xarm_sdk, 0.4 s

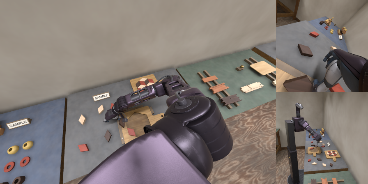R 352 -45 54, -5 1 -100, 47 88 -2, 40, tips 14 2 95, 13 72 94, 5 36 61, -8 34 52, -18 33 48. Base. Head -40 57. Camera 100 -50 703, 41 -34 -84, -64 -77 0
arm.set_servo_cartesian([352.3, -45.4, 54.4, -178.9, -2.9, 151.7])
arm.set_gripper_position(420)
arm.move_thumb(13.6, 1.8, 94.7)
arm.move_index(12.7, 71.8, 94.0)
arm.move_middle(5.0, 36.5, 61.1)
arm.move_ring(-8.4, 33.7, 51.6)
arm.move_little(-18.4, 32.6, 48.1)
base.move(0.0, 0.0, 0.0)
head.move(-40.1, 57.4)

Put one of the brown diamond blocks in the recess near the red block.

arm.set_servo_cartesian([330.2, -76.9, 55.9, -178.3, -3.2, 153.8])
arm.set_gripper_position(391)
arm.move_thumb(12.1, 5.0, 94.8)
arm.move_index(12.7, 73.6, 95.9)
arm.move_middle(5.0, 36.5, 62.3)
arm.move_ring(-8.3, 34.5, 55.2)
arm.move_little(-17.3, 32.5, 49.2)
base.move(0.2, 0.1, -0.1)
head.move(-39.9, 57.4)
